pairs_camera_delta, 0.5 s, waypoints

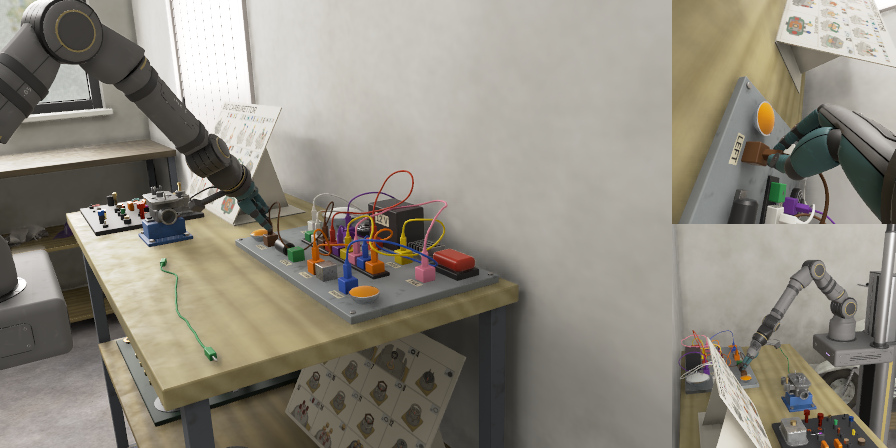R -137 2 1250, 54 80 27, -1 -32 95, 0, tips 13 31 104, 13 48 106, 6 38 53. Base. Camera 378, -6 -96 -26

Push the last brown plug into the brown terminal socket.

position x=+2 y=+14 z=+0 rotation rx=-0.3 ry=+0.0 rz=+0.2 grip=+1 thumb thumb_x=+4 thumb_y=+27 thumb_z=-15 index index_x=+6 index_y=-29 index_z=-17 middle middle_x=+0 middle_y=+0 middle_z=+0 | base forward=+0 left=+0 turn_left=+0.0
